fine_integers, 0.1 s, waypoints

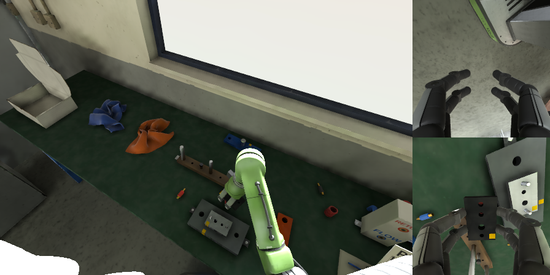R 411 -101 934, 7 9 -99, -66 75 2, 49, tips 18 -32 146, 18 33 146, -18 33 146, -18 -32 146. L -22 365 574, -31 -1 -95, -60 -78 20, 39, tips 18 28 147, 18 -28 146, -18 -28 146, -18 28 147. Base. Head 0 50. Camera 109 1 1645, 64 0 -77, 0 -100 0
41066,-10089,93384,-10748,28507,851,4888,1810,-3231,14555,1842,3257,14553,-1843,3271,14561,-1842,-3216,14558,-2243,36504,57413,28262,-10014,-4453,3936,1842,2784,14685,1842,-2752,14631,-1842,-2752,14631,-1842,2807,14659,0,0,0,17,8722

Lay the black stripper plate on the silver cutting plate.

39757,-8592,93629,-12642,27843,701,3342,1809,94,13338,1842,-1622,12148,-1842,-1625,12157,-1742,1484,12354,-2229,36405,57476,28265,-10118,-4450,3990,1842,2797,14685,1842,-2777,14668,-1842,-2777,14668,-1842,2822,14618,17,-58,-1,-25,8691
